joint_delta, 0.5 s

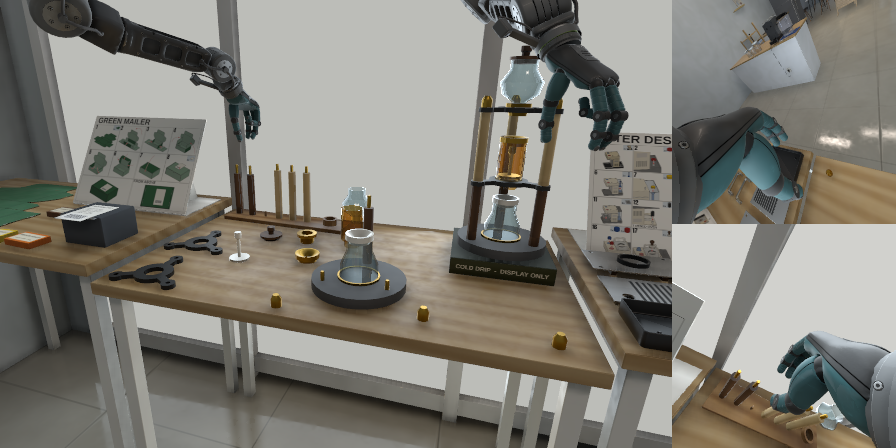R joints -39 25 -96 93 -23 -41 -30, -363 39 1006, -2 5 -100, -62 78 5, 34, tips 15 22 124, 24 71 125, 7 71 125, -10 40 66. L joints -5 59 -25 115 23 -51 46, 449 327 1073, 0 -1 -100, -100 1 0, 69, tips 15 -5 125, 24 -89 126, 6 -89 125, -10 -40 66. Torso joints 659. Base. Camera 859 -290 1146, -84 44 -32, 46 89 1

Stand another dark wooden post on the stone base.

R559382415274655517345501t500500500i500501500m500501500r500500499 L500500500500500501500499t500500500i500500500m500499500r500500500 B500500500
